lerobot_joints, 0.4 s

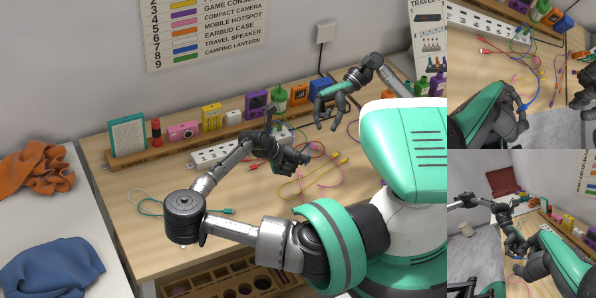R joints 65 33 -32 89 107 -92 9, 476 -67 230, -61 42 -67, 57 82 0, 12, tips 16 28 124, 16 65 125, 6 44 74, -10 40 66, -21 39 59. L joints 97 51 -93 110 111 -49 87, 449 -6 135, -45 -82 -35, -65 3 76, 2, tips 18 -34 106, 18 -57 108, 6 -45 63, -10 -42 56, -22 -41 51. Torso joints 201. Base. Camera -589 734 1324, 67 -31 -67, -41 -91 1
{"right_j1.pos": 65.4, "right_j2.pos": 32.8, "right_j3.pos": -31.7, "right_j4.pos": 89.2, "right_j5.pos": 107.0, "right_j6.pos": -91.7, "right_j7.pos": 9.3, "right_grip.pos": 12, "right_thumb_x.pos": 15.6, "right_thumb_y.pos": 27.8, "right_thumb_z.pos": 124.4, "right_index_x.pos": 15.5, "right_index_y.pos": 65.5, "right_index_z.pos": 125.3, "right_middle_x.pos": 6.0, "right_middle_y.pos": 43.7, "right_middle_z.pos": 74.3, "right_ring_x.pos": -10.0, "right_ring_y.pos": 40.4, "right_ring_z.pos": 65.9, "right_little_x.pos": -21.1, "right_little_y.pos": 39.4, "right_little_z.pos": 59.2, "left_j1.pos": 97.1, "left_j2.pos": 51.4, "left_j3.pos": -93.0, "left_j4.pos": 110.3, "left_j5.pos": 111.0, "left_j6.pos": -49.3, "left_j7.pos": 87.4, "left_grip.pos": 2, "left_thumb_x.pos": 17.8, "left_thumb_y.pos": -33.9, "left_thumb_z.pos": 106.3, "left_index_x.pos": 18.4, "left_index_y.pos": -57.1, "left_index_z.pos": 107.9, "left_middle_x.pos": 6.4, "left_middle_y.pos": -44.7, "left_middle_z.pos": 62.8, "left_ring_x.pos": -10.4, "left_ring_y.pos": -42.0, "left_ring_z.pos": 56.1, "left_little_x.pos": -21.8, "left_little_y.pos": -41.3, "left_little_z.pos": 51.1, "t1.pos": 200.7, "forward.pos": 0.0, "left.pos": 0.0, "turn_left.pos": 0.0}

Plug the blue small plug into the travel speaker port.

{"right_j1.pos": 64.0, "right_j2.pos": 32.3, "right_j3.pos": -32.3, "right_j4.pos": 89.5, "right_j5.pos": 105.8, "right_j6.pos": -90.4, "right_j7.pos": 8.5, "right_grip.pos": 12, "right_thumb_x.pos": 15.4, "right_thumb_y.pos": 27.9, "right_thumb_z.pos": 124.4, "right_index_x.pos": 15.4, "right_index_y.pos": 65.4, "right_index_z.pos": 125.2, "right_middle_x.pos": 5.9, "right_middle_y.pos": 43.7, "right_middle_z.pos": 74.3, "right_ring_x.pos": -10.1, "right_ring_y.pos": 40.5, "right_ring_z.pos": 65.3, "right_little_x.pos": -21.4, "right_little_y.pos": 39.5, "right_little_z.pos": 58.6, "left_j1.pos": 84.0, "left_j2.pos": 46.8, "left_j3.pos": -83.0, "left_j4.pos": 98.4, "left_j5.pos": 133.1, "left_j6.pos": -50.3, "left_j7.pos": 61.8, "left_grip.pos": 0, "left_thumb_x.pos": 18.6, "left_thumb_y.pos": -42.9, "left_thumb_z.pos": 101.8, "left_index_x.pos": 20.4, "left_index_y.pos": -48.5, "left_index_z.pos": 103.3, "left_middle_x.pos": 6.4, "left_middle_y.pos": -44.7, "left_middle_z.pos": 62.7, "left_ring_x.pos": -10.6, "left_ring_y.pos": -42.3, "left_ring_z.pos": 55.7, "left_little_x.pos": -21.2, "left_little_y.pos": -40.8, "left_little_z.pos": 51.8, "t1.pos": 200.1, "forward.pos": 0.1, "left.pos": -0.2, "turn_left.pos": 0.0}
